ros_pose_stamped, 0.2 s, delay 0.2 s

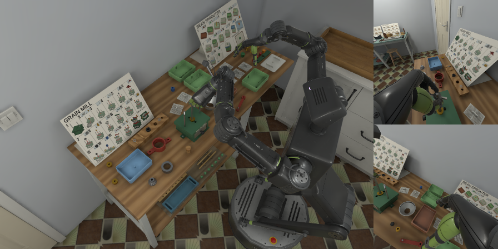R 435 -313 316, 4 25 -97, 98 -18 0, 96, tips 15 -12 123, 21 106 124, 4 106 125, -13 107 122, -28 104 102. L 583 -3 235, 48 -11 -87, -20 -98 1, 9, tips 16 -29 124, 15 -61 126, 7 -45 65, -10 -42 58, -21 -41 53. Base. Camera 189 808 1287, 27 -52 -81, -89 -45 -1
right_pose: {position: {x: 0.4348, y: -0.3127, z: 0.3158}, orientation: {x: -0.761, y: -0.636, z: -0.096, w: 0.082}}
right_gripper: {position: 0.0960}
right_thumb: {thumb_x: 0.0150, thumb_y: -0.0120, thumb_z: 0.1231}
right_index: {index_x: 0.0211, index_y: 0.1056, index_z: 0.1242}
right_middle: {middle_x: 0.0040, middle_y: 0.1063, middle_z: 0.1253}
right_ring: {ring_x: -0.0125, ring_y: 0.1067, ring_z: 0.1216}
right_little: {little_x: -0.0281, little_y: 0.1044, little_z: 0.1022}
left_pose: {position: {x: 0.5835, y: -0.0026, z: 0.2353}, orientation: {x: 0.962, y: -0.094, z: 0.255, w: 0.030}}
left_gripper: {position: 0.0087}
left_thumb: {thumb_x: 0.0159, thumb_y: -0.0292, thumb_z: 0.1243}
left_index: {index_x: 0.0154, index_y: -0.0613, index_z: 0.1255}
left_middle: {middle_x: 0.0069, middle_y: -0.0446, middle_z: 0.0653}
left_ring: {ring_x: -0.0100, ring_y: -0.0418, ring_z: 0.0579}
left_little: {little_x: -0.0215, little_y: -0.0410, little_z: 0.0529}
base: {forward: 0.0000, left: 0.0000, turn_left: 0.000}

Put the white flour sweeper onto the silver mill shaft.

right_pose: {position: {x: 0.4350, y: -0.3125, z: 0.3157}, orientation: {x: -0.761, y: -0.636, z: -0.096, w: 0.082}}
left_pose: {position: {x: 0.5840, y: -0.0027, z: 0.1935}, orientation: {x: 0.962, y: -0.093, z: 0.255, w: 0.031}}
left_gripper: {position: 0.0000}
left_thumb: {thumb_x: 0.0159, thumb_y: -0.0346, thumb_z: 0.1231}
left_index: {index_x: 0.0159, index_y: -0.0563, index_z: 0.1241}
left_middle: {middle_x: 0.0068, middle_y: -0.0448, middle_z: 0.0646}
left_ring: {ring_x: -0.0101, ring_y: -0.0418, ring_z: 0.0578}
left_little: {little_x: -0.0210, little_y: -0.0410, little_z: 0.0531}
base: {forward: 0.0002, left: 0.0001, turn_left: 0.000}
